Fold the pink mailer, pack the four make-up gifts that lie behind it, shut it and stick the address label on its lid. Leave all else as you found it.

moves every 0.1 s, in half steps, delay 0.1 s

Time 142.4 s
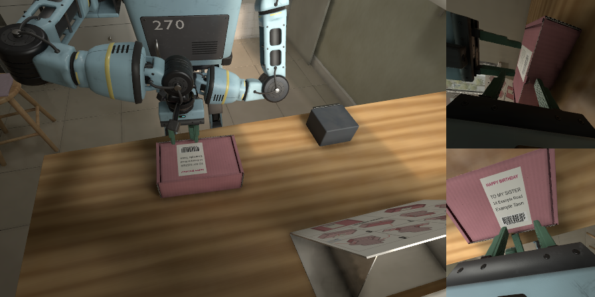C550 R472641377500600500401500485059e394576377 L480645388522514403497599514062e544646448

R386460452e396474530 L578490535500456500500e485522583
R397466456e408478533 L574490531501460498500e483516575
R437478475 L549496523499474497500e486510553
R475490492 L519498510498488499500e490504528
Le493502512
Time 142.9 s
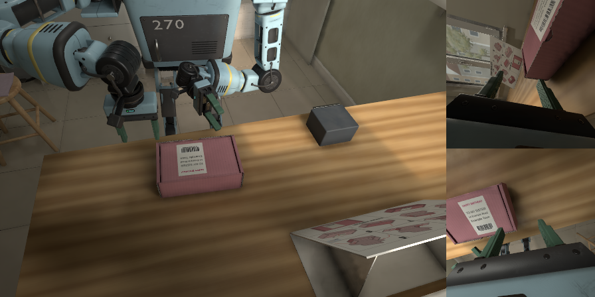C550 R446630367501600500401501485070e371569383 L499642397553514416493599512070e541651468

L501500498
hold
hold
hold
hold
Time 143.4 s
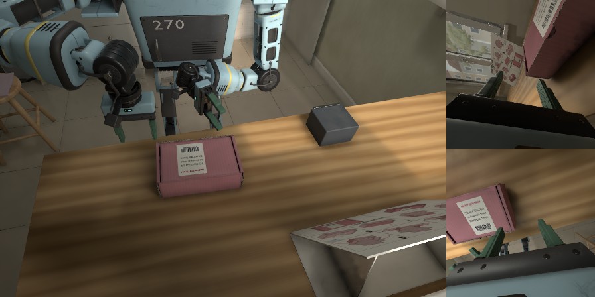C550 R446630367500600500401500485070e370569383 L500642397555514417493599511070e540651470

hold
hold
hold
hold
hold
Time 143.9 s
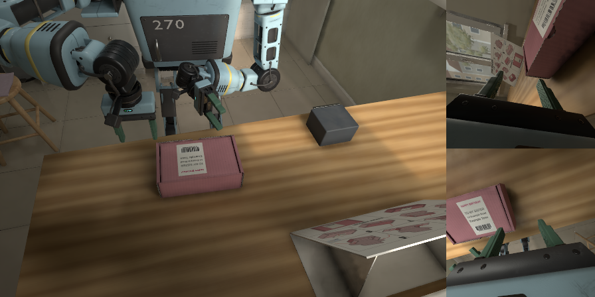C550 R446630367500600500401500485070e370569383 L500642397555514417493599511070e540651470

done
